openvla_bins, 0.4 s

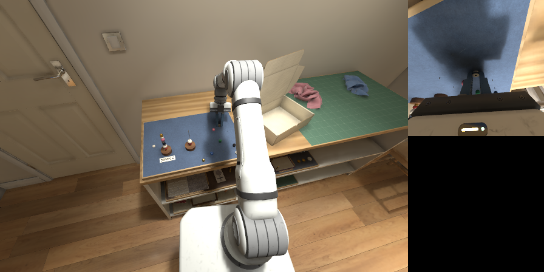R 87 -66 882, -1 94 35, 100 1 0, 15. Camera 1456, 0 -64 -77

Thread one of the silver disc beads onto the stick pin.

124 118 110 128 125 125 21
